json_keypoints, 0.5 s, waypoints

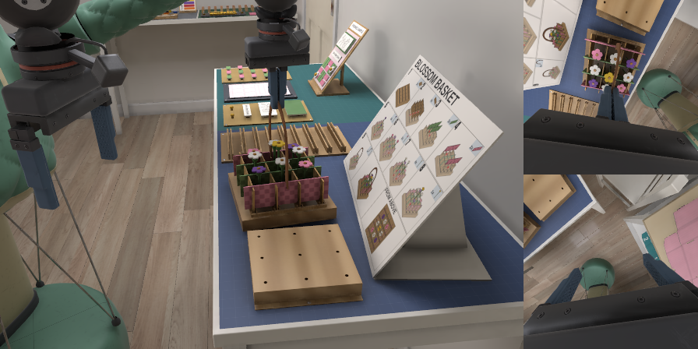R 645 -362 266, 0 0 -100, 0 -100 0, 110. L 792 36 224, 0 0 -100, -89 -45 0, 2. Camera 985 -756 516, -24 84 -48, 96 26 -3
{"right": {"points": [645.1, -362.4, 386.4, 644.8, -297.2, 266.6, 644.9, -427.2, 266.3]}, "left": {"points": [792.4, 35.6, 343.7, 782.5, 31.3, 223.7, 801.8, 41.1, 223.7]}}

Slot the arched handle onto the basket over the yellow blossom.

{"right": {"points": [645.3, -362.4, 386.4, 645.0, -297.1, 266.6, 645.1, -427.1, 266.3]}, "left": {"points": [793.0, 34.7, 337.6, 783.7, 30.7, 217.7, 801.5, 39.8, 217.6]}}
